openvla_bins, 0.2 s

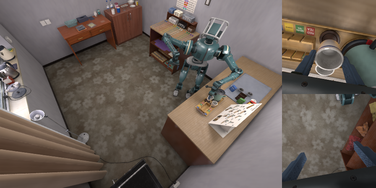R 415 -343 1513, 3 54 84, 95 23 -18, 110. L 831 37 1373, 14 66 74, 81 -50 29, 59. Base. Camera 1298, -3 -54 -84

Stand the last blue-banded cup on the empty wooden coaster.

128 128 128 128 128 128 255 129 136 140 128 128 128 127 128 128 128
